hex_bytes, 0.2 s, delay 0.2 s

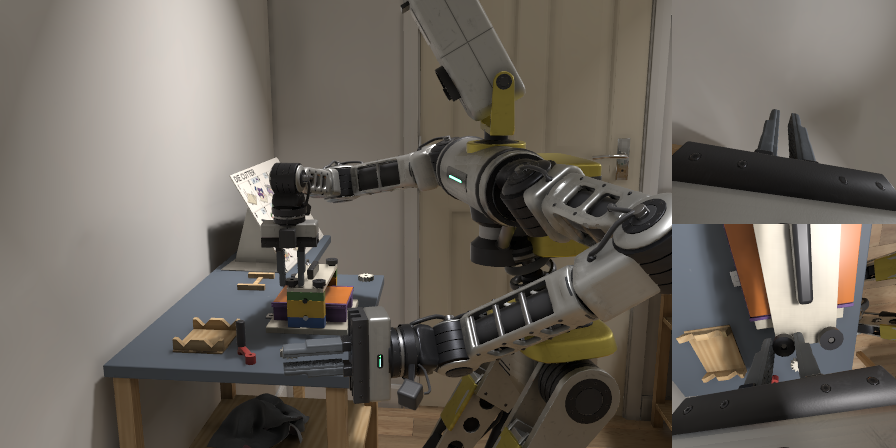R -99 398 1310, 0 100 -1, 100 0 -7, 26. L -62 342 784, -99 0 -12, 0 -100 0, 13. Base. Camera 511, -1 21 98, 100 2 0

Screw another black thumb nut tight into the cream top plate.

7FD7FF8067F68042699F6800800800800800800E17800800800
